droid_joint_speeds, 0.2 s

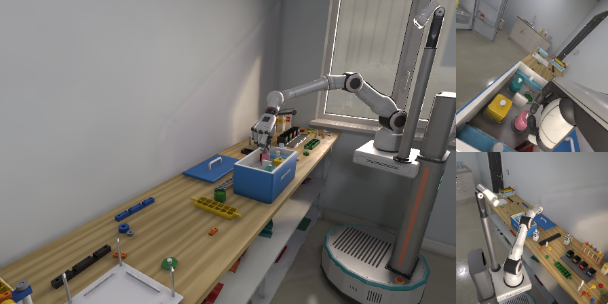R joints -49 49 59 25 61 -90, 465 671 159, -1 7 -100, -20 98 7, 0, tips 24 52 155, 26 79 157, 9 63 91, -14 60 81, -31 58 73. Torso joints 568. Base. Camera -332 1808 666, 64 -68 -35, -73 -69 2

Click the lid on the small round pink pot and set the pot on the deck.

[-0.02, 0.01, -0.01, -0.05, -0.03, 0.04, 1.00, 0.000, 0.000, 0.000, 0.000, 0.000, 0.000, 0.000, 0.000, 0.000, 0.000, 0.000, 0.000, 0.000, 0.000, 0.000, 0.000, 0.000, 0.000, 0.00]
